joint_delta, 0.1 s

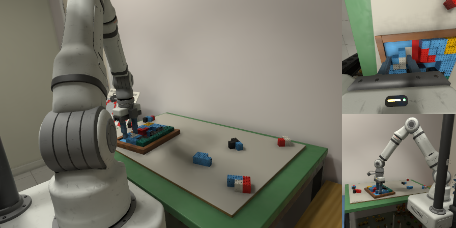R joints -49 29 117 0 35 129, 363 356 48, 0 0 -100, 98 18 0, 45. Torso joints 553. Base. Camera -61 -403 363, 63 73 -27, 74 -67 -8

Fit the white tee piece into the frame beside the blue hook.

R500500500500500500507 B500500500
